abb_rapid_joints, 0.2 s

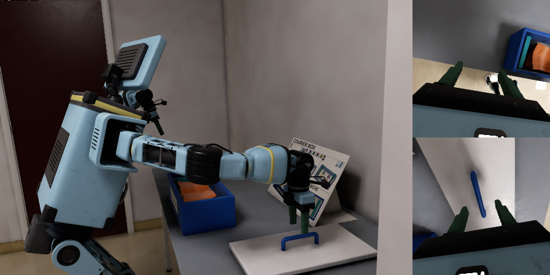R joints 98 72 -79 67 87 -83 12, 490 -614 105, 0 0 -100, -29 -96 0, 60. L joints 148 74 -101 131 98 -84 41, 415 298 312, 32 -11 -94, -30 -95 1, 80. Torso joints 416. Base. Camera -224 -1296 591, 49 85 -19, 86 -51 -6
T_ROB_R: MoveAbsJ [98.2,71.6,-78.9,67.1,86.9,-83.0,12.1], vmax, fine, tool0;
T_ROB_R: g_MoveTo 60.3;
T_ROB_L: MoveAbsJ [148.0,73.7,-100.7,131.4,97.9,-83.9,40.6], vmax, fine, tool0;
T_ROB_L: g_MoveTo 80.3;
Set_torso [415.6];
Set_base [0.0,0.0,0.0];

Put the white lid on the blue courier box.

T_ROB_R: MoveAbsJ [97.9,71.2,-79.0,66.6,86.9,-82.5,12.0], vmax, fine, tool0;
